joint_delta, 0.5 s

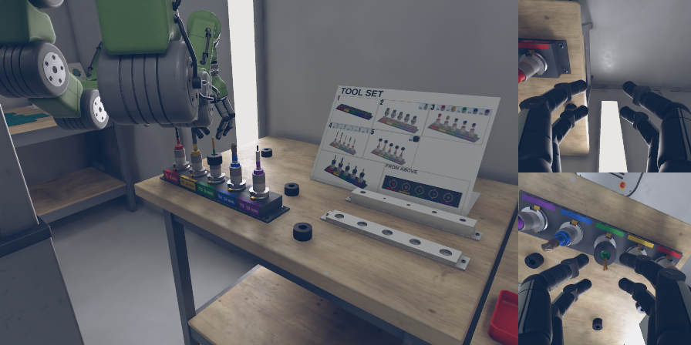R joints -41 -2 63 57 107 163 36, 416 100 181, 0 0 -100, -38 93 0, 36, tips 18 -26 146, 18 26 147, -18 26 147, -18 -26 146. L joints 38 -15 56 85 112 164 -18, 408 423 175, 17 1 -99, -3 100 0, 42, tips 18 29 146, 18 -29 146, -18 -29 147, -18 29 147. Torso joints 752. Base. Camera -162 -595 425, 68 63 -38, 66 -75 -4

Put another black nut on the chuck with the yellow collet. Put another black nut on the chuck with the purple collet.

R567484541472516484402506t500497500i500503500m500503500r500497500 L346686228584605366778501t500500500i500500500m500500500r500500500 B500500500
